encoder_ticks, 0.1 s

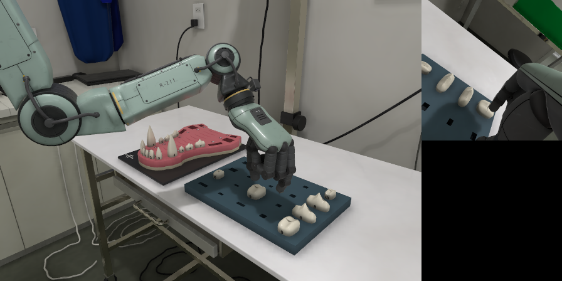R joints 12 10 97 -33 -92 62, 555 -209 872, -1 1 -100, 17 -99 -1, 29, tips 19 23 149, 20 89 150, 8 52 90, -13 49 79. Torso joints 717. Camera 138 -660 1209, 48 79 -38, 85 -53 -3
2187,2164,3152,1668,1003,2755,29,19,23,149,20,89,150,8,52,90,-13,49,79,717

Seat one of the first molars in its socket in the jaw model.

2252,2184,3109,1676,1049,2734,28,19,23,149,19,89,150,8,52,90,-13,49,79,717
